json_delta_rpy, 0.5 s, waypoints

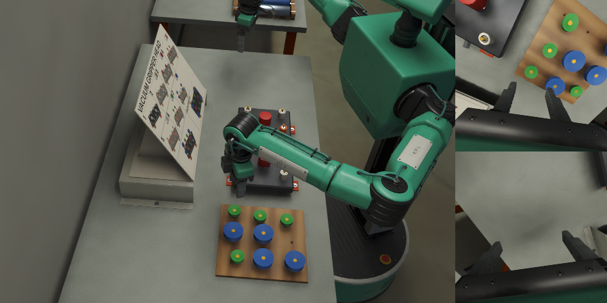R 402 -401 170, 0 0 -100, 61 79 0, 110. L 632 230 140, -1 1 -100, -1 100 1, 53. Base. Camera 945 1016 1151, -23 -65 -72, -96 28 5

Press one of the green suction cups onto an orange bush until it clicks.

{"right": {"position": {"x": -0.3, "y": -0.1, "z": 0.1}, "rotation": {"roll": -0.1, "pitch": 0.0, "yaw": 0.0}}, "left": {"position": {"x": 0.3, "y": -0.1, "z": -73.7}, "rotation": {"roll": 0.0, "pitch": -0.1, "yaw": 0.0}}, "base": {"forward": 0.0, "left": -0.1, "turn_left": 0.0}}
